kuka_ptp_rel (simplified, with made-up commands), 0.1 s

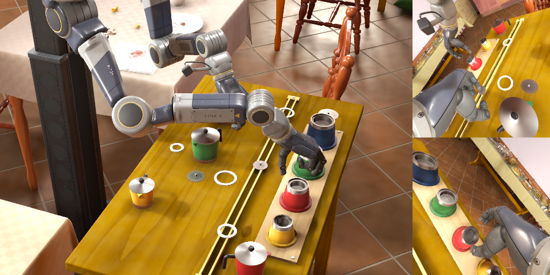R joints 24 54 -54 55 48 -56 -11, 667 -154 121, 0 0 -100, 89 45 0, 63, tips 15 7 124, 24 86 125, 6 86 125, -10 40 66, -21 39 60. L joints -20 16 -16 99 2 -78 4, 443 -42 126, 0 0 -100, -84 55 0, 17, tips 16 -22 106, 18 -64 108, 7 -43 75, -10 -40 66, -22 -39 59. Torso joints 644. Base. Camera 908 -1452 1159, -29 76 -59, 93 36 0

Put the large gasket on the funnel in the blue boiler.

R: GRIP(63.4)
L: PTP_REL {A1 0.71, A2 1.05, A3 -0.19, A4 -2.77, A5 4.18, A6 1.31, A7 -6.10}
L: GRIP(7.9)
L: SET_thumb({thumb_x 0.5, thumb_y -1.1, thumb_z -0.3})
